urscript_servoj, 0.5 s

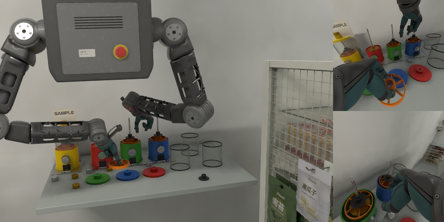R joints 1 22 -44 114 -26 -90 114, 440 -137 193, 36 21 -91, 49 -87 0, 23, tips 15 21 124, 15 73 125, 6 44 74, -10 40 66. L joints -15 29 -68 116 -43 -62 104, 206 -18 120, 9 -40 -91, -98 -22 0, 17, tips 15 -25 124, 14 -69 125, 7 -45 63, -10 -43 56. Torso joints 576. Base. Camera -1067 -79 572, 97 -12 -19, -13 -99 -3
servoj([0.0151, 0.3863, -0.7661, 1.9917, -0.4512, -1.5641, 1.9930]) # right
rq_move(195) # right
set_thumb([0.015, 0.021, 0.124]) # right
set_index([0.015, 0.073, 0.125]) # right
set_middle([0.006, 0.044, 0.074]) # right
set_ring([-0.010, 0.040, 0.066]) # right
servoj([-0.2697, 0.4986, -1.1810, 2.0244, -0.7579, -1.0861, 1.8093]) # left
rq_move(210) # left
set_thumb([0.015, -0.025, 0.124]) # left
set_index([0.014, -0.069, 0.125]) # left
set_middle([0.007, -0.045, 0.063]) # left
set_ring([-0.010, -0.043, 0.056]) # left
set_torso([0.576])
set_base([0.000, 0.000, 0.0000])

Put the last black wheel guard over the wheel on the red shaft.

servoj([-0.3145, 0.5886, -0.6594, 2.1479, -0.5272, -1.5756, 2.2856]) # right
rq_move(194) # right
servoj([-0.2354, 0.3660, -1.0255, 2.2424, -0.6922, -1.4495, 1.7030]) # left
rq_move(250) # left
set_thumb([0.015, -0.045, 0.118]) # left
set_index([0.018, -0.050, 0.120]) # left
